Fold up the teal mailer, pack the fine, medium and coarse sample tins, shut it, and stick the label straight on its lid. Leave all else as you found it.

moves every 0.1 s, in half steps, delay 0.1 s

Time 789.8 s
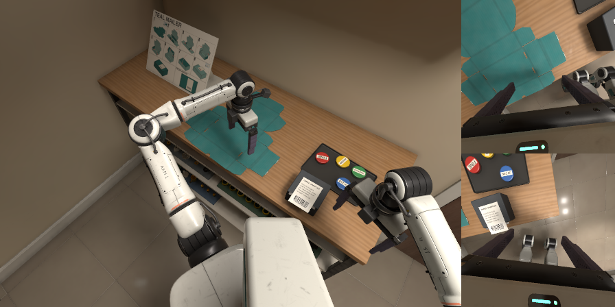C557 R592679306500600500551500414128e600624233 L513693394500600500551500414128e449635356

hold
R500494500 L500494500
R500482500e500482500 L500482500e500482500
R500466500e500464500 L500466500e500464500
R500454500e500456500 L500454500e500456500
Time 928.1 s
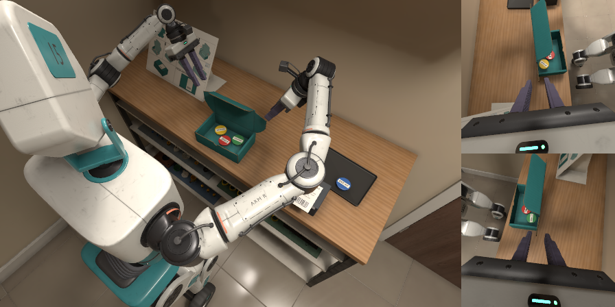C557 R539674409460589523555503584035e549631322 L472674452536590474447497415034e392645430

hold
R498504502 L502504498
R486528505504500498500e509508483 L509528489504500498500
R473554510508500495500e516518475 L519554483506502496500
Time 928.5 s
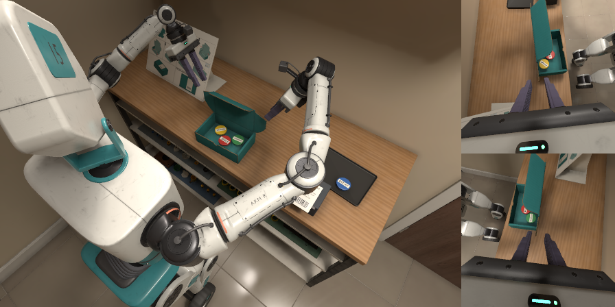C557 R538677410461589524555502584035e549631321 L473677451537590475447498415034e391647430

R471560512506500496500 L523562480506502496500
R475556512504500498500 L523556484
R479550511 L521548487502500498500e498522498
R483542511 L519542489e500518498
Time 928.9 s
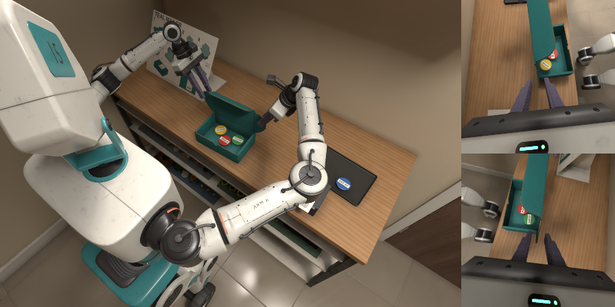C557 R532689412463589527555498583035e551637320 L478689447538590477446502416034e389654430

R489526509 L510524493e498512498
L504508498
hold
R502498498500500500466 L500498500500500500466
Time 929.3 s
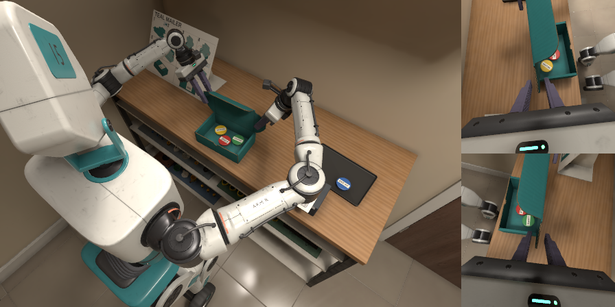C557 R531692413463589527555498583035e551639321 L480692446539589478446502416034e389656430

L500500500
R500500500
hold
hold
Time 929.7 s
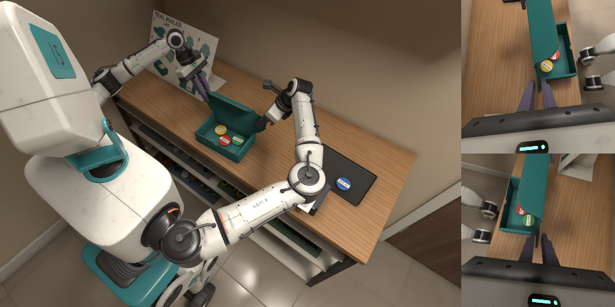C557 R531692413463589527555498583003e551638320 L480692446539589478446502416003e389656430

hold
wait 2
R500500500500502500500 L500500498500498500500
R498500498500516500500 L498500496500484500500
R496500494500532500500 L498500494500468500500
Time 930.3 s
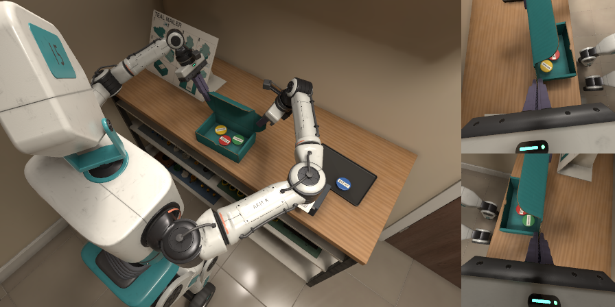C557 R531692413464589529559498580002e552638319 L479692446540589480451502413002e388656430

R493500492500538500500e516486463 L495500492500462500500
R494500494500536500500e512484467 L497500492498462500500
R496500496500528500500 L500500496498462500500
R498500498500522500500 L502500496498462500500
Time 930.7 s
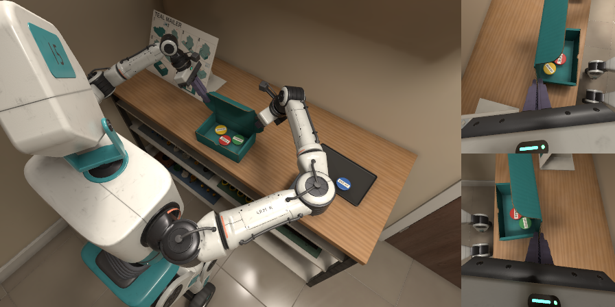C557 R530692412473589538578497562002e554636311 L479692445545589492478502403002e381658430

R498500500500520500500 L502500496500462498500
R498500500500520500500 L502500496500462498500
R498500500500518500500 L504500498500462498500
R498500500500518500500 L504502498502462498500
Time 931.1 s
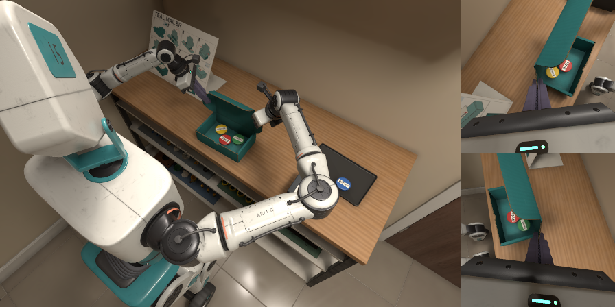C557 R529692412479588542587497550002e555635309 L479692444546588505507502400002e379659429

R498500500500520500500 L504502496504462496500
R498500500500522500500 L504502496504462494500
R496500500500528502500e500484494 L506502496504462494500
R496502498500534502500 L506502496506464494500
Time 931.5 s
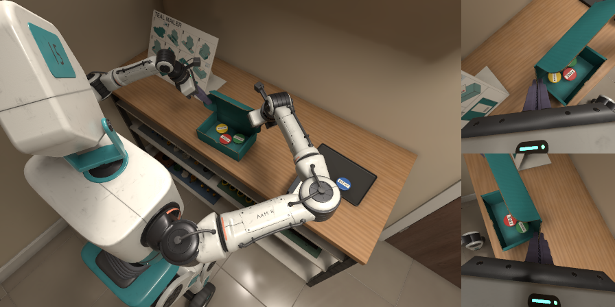C557 R529692412487587547594496533002e555633307 L480693442545587520535504407002e379660429

R494502498500538502500 L506504496507464491500
R494502498502538502500 L506504496507464489500e510506499
R494504498502538502500 L506506496509464487500
R492504501502538504500 L506506498511466487500
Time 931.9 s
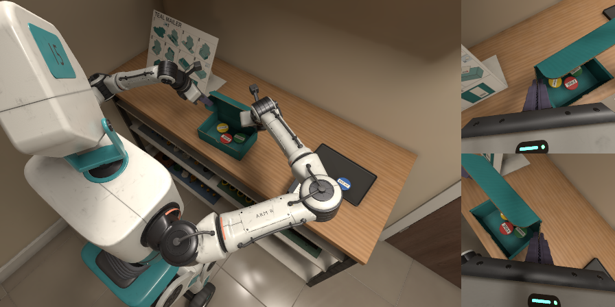C557 R527692412503584554600493505002e555630307 L481693441542584535560504420002e383661429

R492504499502538504500 L506508498513466485500
R492504499502538504500e490488525 L504510496515468481500
R492506499504538506500e488488527 L504512496519470479500
R492508499506536506500 L502516496521472479500
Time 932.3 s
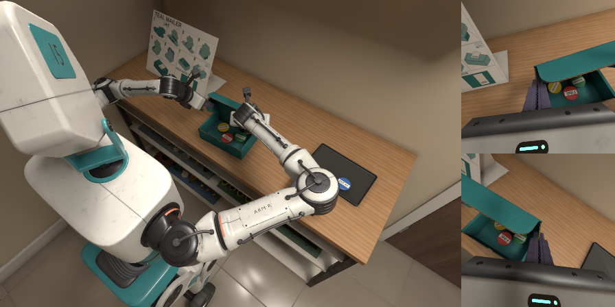C557 R526693412520579558597493477002e553628311 L482694439541575552578501437002e387665428

R492510499508534505500 L500522496523478478500
R490512499510534505500 L498526496524482476500
R490512497514532503500 L496530494526488476500
R492514497516528501500 L496536494527492478500
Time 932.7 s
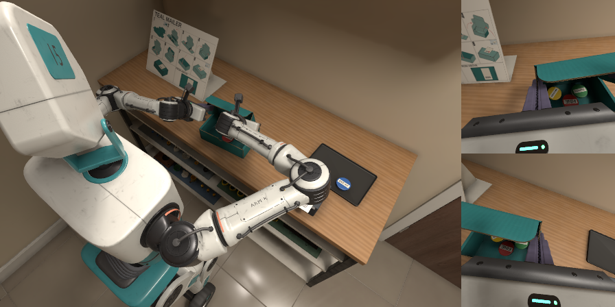C557 R524694412537570562588496452003e551631319 L482695437544556570586497449002e388673425

R494516496518522499500 L494538494529496480500e479538483
R494518494522518497500 L494540494527500482500e477534484
R493520490524512492500 L494542496525500482500e477536484
R493522490523508490500 L494542498523500484500e483534483
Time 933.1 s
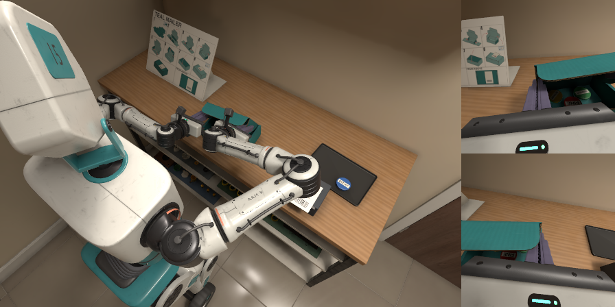C557 R522697411550552570581502441002e548638325 L481699435551529581586494449002e384681422

R493524490521504489500 L496534500512500493500
R493524492521502487500e486536523 L496526504e496504496
R498520494527500482500e482540525 Le496498500
R498514496531500480500
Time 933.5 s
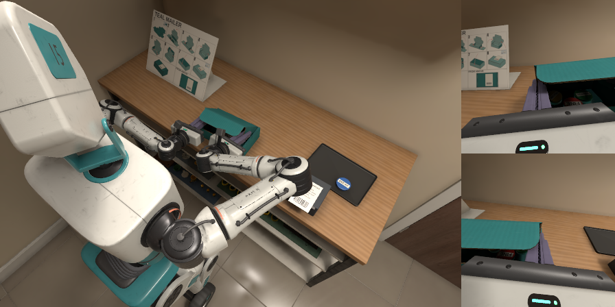C557 R520702409554534577580505441003e545646330 L481702435552519583585494448002e383684420

R498506496523502484500
R500502498
hold
hold
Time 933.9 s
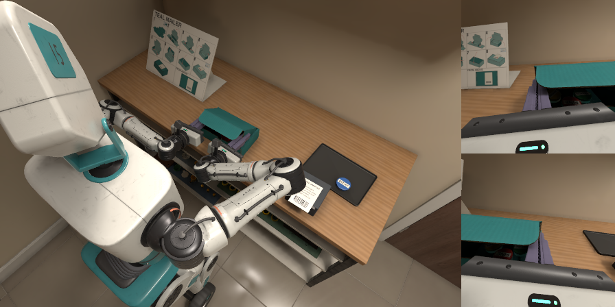C557 R520703408556525579580505441002e544650332 L480703435552521583585494448002e383684420

L498502502494500502511
hold
hold
hold
hold
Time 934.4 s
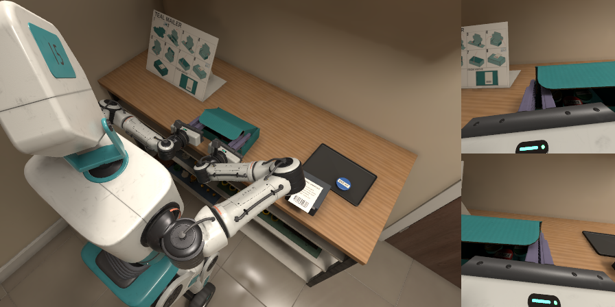C557 R520703408557522579580505440002e543651332 L480703435552522583585494448013e382683420

hold
hold
hold
L497500492
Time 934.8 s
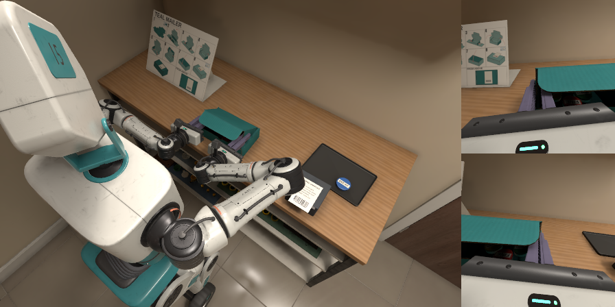C557 R520703408557523579580505440002e543651332 L480703435552523582585494448013e382683420

L491496483
L480492467
L469486450
L459488461501504508500e484496501
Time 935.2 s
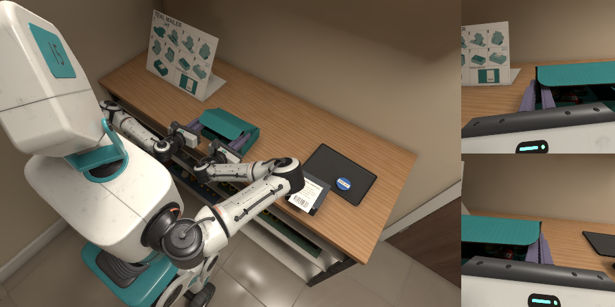C557 R520703408557523579580505440002e543651332 L476701428552523582585494448013e382685419

L454494497501514520500e445462518
L454496525502520526500e413440524
L456496531502522528500e407430518
L468492532502522530500
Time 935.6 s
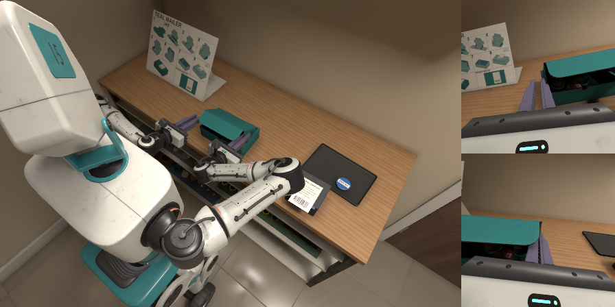C557 R520703408557523579580505441002e543651332 L466700430557532575577509437013e366674423

L485486539500522530500
L499482544500522530500
L509478545500522530500
L515474539500524528500
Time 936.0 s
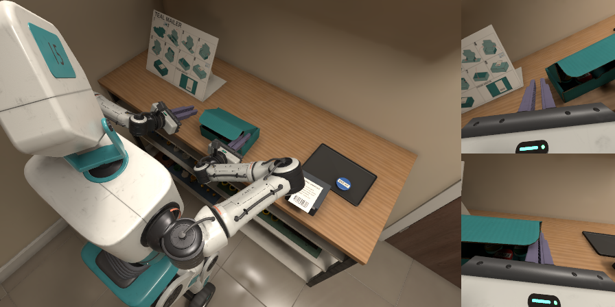C557 R520703408557523579580505440002e543651332 L465696439560546565561526425013e355659424

L516472527500524528500
L517468513500522530500
L518464501500522530500
L517462487500522530500
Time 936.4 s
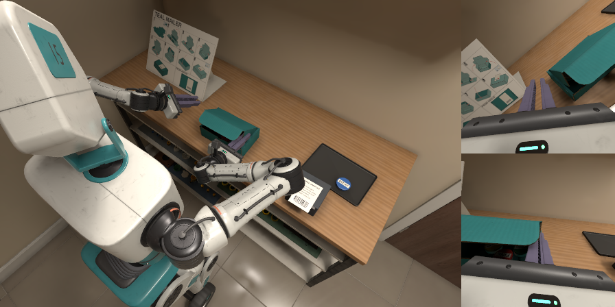C557 R520703408557523579580505441002e543651332 L469689443560559555540537416013e356648426

L516460475500522530500
L520458469502522530500e545446513
L520464467502522530500
L522472466500522530537
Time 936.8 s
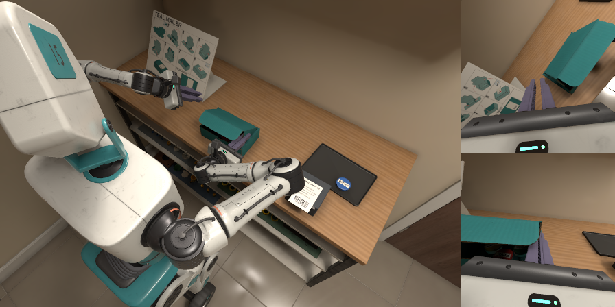C557 R520703408557523579580505440002e543651332 L473680437553571546515545412013e365637429

L528478466500522528500
L532488464500524528500
L536498463500524530500
L540506463500522530500
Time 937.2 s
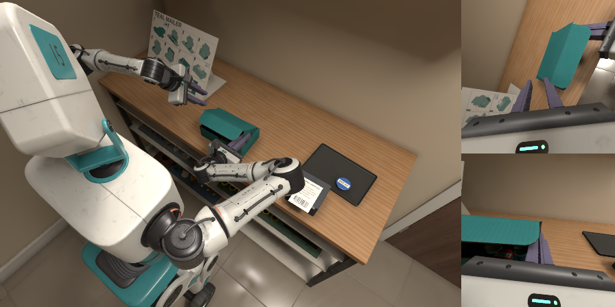C557 R520703408557523579580505440002e543651332 L480677429543582537489545412050e380630430

L541508461502522528500
L539510461502522528500
L540510463502522528500
L542508463502522528500
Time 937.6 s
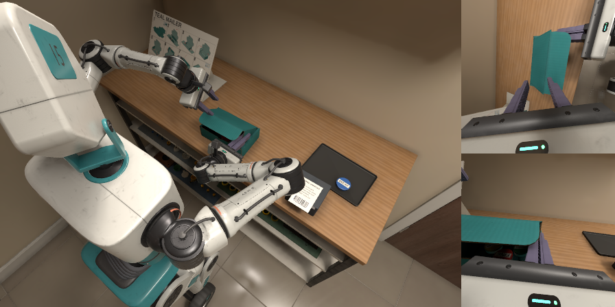C557 R520703408557523579580505440002e543651332 L489679420529590531464541416050e399626427

L541508461500522528500
L532506470499518522500
L515504487501508510500
hold
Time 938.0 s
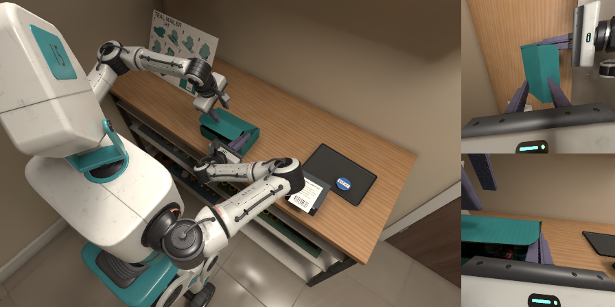C557 R520703408557523579580505440002e543651332 L495680414518594528448534422050e413624422

hold
hold
L500516500e496500502
R500500500502500500511 L500530500500502500500
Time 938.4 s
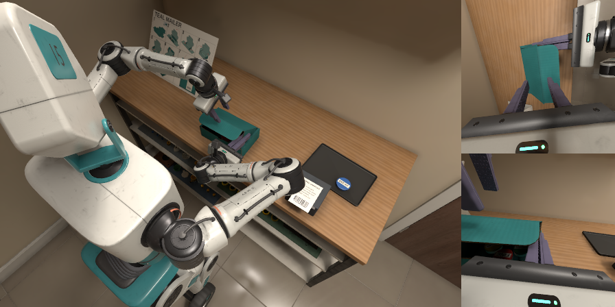C557 R520703408557523579580505441002e543651332 L495681414518594529448534421050e413624422

R500502500504502498500 L498536500
R500504500506502498500 L498534500500502500500
R500504500504502498500 L500520500
R498500498 L500508500
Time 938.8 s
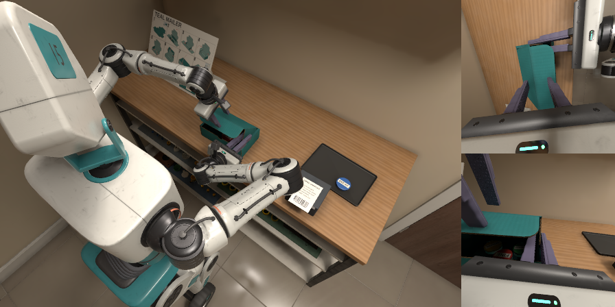C557 R520704408559520579579505440013e542653333 L495688414519594529447534422050e413627423

R491496491
R482494477
R469490460e493504509
R468488448500498502487e494504504
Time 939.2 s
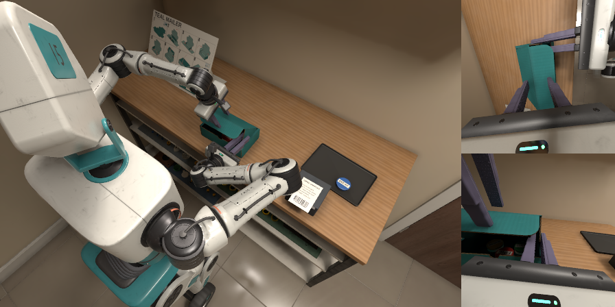C557 R516702403558520579580505440013e541654334 L495688414519594528447534422050e413627423

R505490450495494512500e539484453
R545492457490486523500e578466384
R560490476490482527500
R562490498490482529500
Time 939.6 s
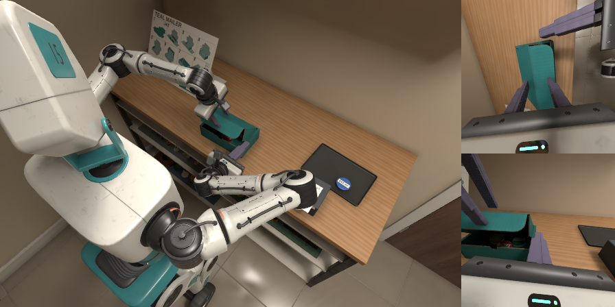C557 R522700394547532582583514447000e554647314 L495688414519594528447534422050e412627423

R561492520488482529500e534426375
R560494534488482529500e517434397
R559496542488482529500e505452423
R553498544488482531500e499460450
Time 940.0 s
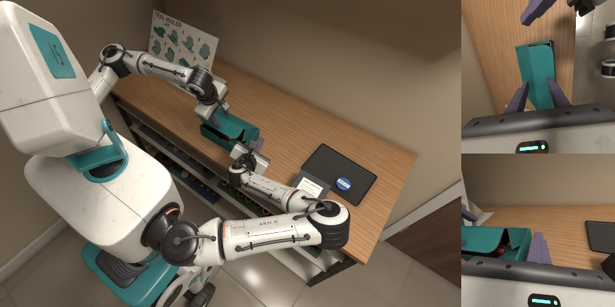C557 R536699401528548583585528456000e559634291 L495688414519594528447534422050e412627423

R541504549488480531500e495460484
R528510554488480529500
R510518561488480529500
R498522562490482529500
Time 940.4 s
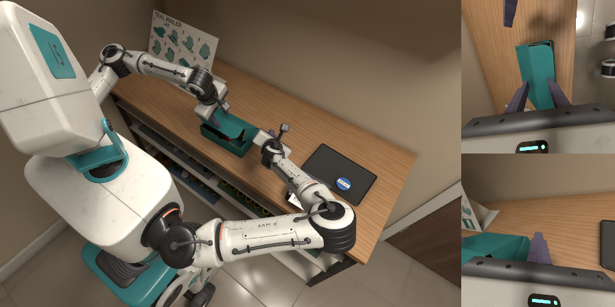C557 R543701413503559581583543465000e556624295 L495688414519594528447534422050e413627423

R493516549492488523500
R490506531495492514500
R488504523499494510500
R487510519497494510500e488498533
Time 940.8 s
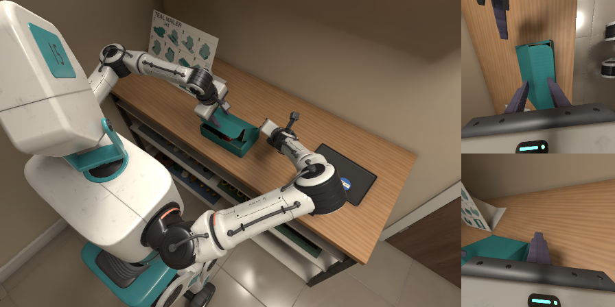C557 R541703421489561578579553469000e551617308 L495688414519594528447534422050e413627423

R489514517493494511500e492504529
R478514524491490515500e490510535
R458518533492486523500e483518551
R445522540490484527500e476524564
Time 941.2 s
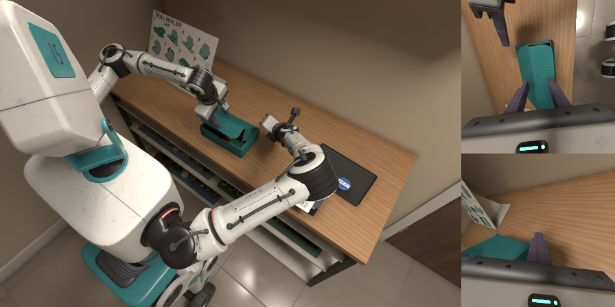C557 R536706427475564573575560472000e548619317 L495688414519594528447534422050e413627423

R441520542488482529500e474534566 L500500500
R439518540490482529500e480552559
R438520538490482529500e480566554
R438522538490482529500e472576558
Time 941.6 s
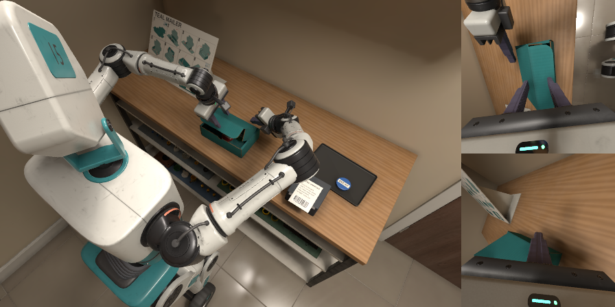C557 R522711436452562562563573476000e543630331 L495688414519594529447534422050e413627423

R439520540490482529500e460586561
R452514531491488521500e465574546 Le500500500
R481506513497496508500
R500500502500500502500
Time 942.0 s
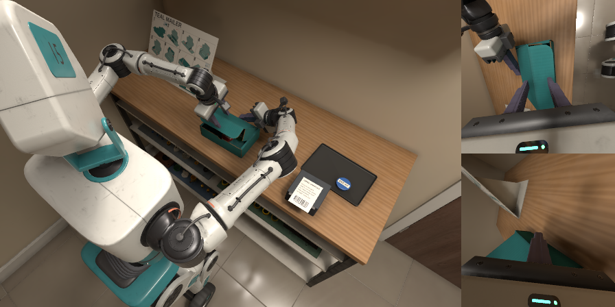C557 R512714442437557553554581476000e536644340 L495688414519594528447534422050e413627423

hold
R500500502
hold
R496502500 L500504502
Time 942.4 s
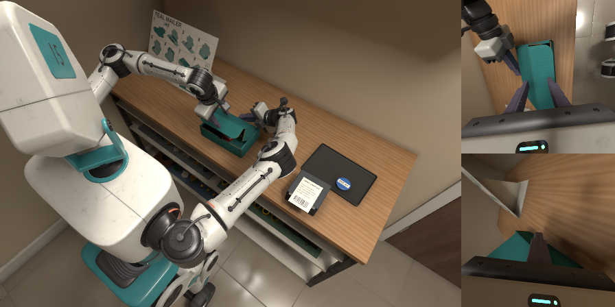C557 R513714442437557553554581476000e536644340 L495688414519594528447534422050e413627423

R486506497 L500510504500502500500
R486508497500502500500 L502518506
R492504499 L502524506
L503528508
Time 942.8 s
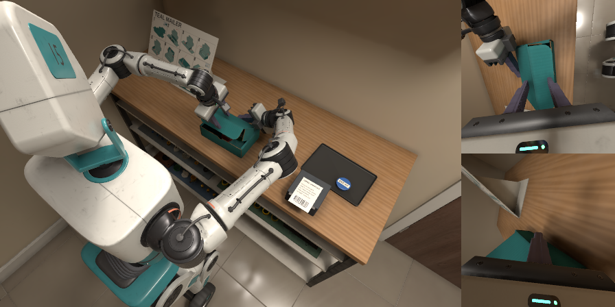C557 R511715441438557554554581476000e537643340 L495691415519594528446534423050e412629424

L505532508
L507534512
L509532515
L507530512
